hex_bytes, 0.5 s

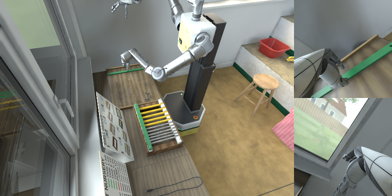R -231 608 1560, -41 90 -12, -90 -43 -11, 104, tips 9 -10 133, 25 112 135, 7 113 135, -11 113 131. L -187 1051 1384, 0 100 0, 27 0 -96, 19, tips 15 -26 134, 17 -76 135, 7 -47 80, -11 -43 71. Base. Camera 1101, 0 73 69, 100 0 0

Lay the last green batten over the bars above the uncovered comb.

80080080080080080000080080080080080080080080080080080080081B8098E1800800800D19800800800800800800800800800800800800800800800
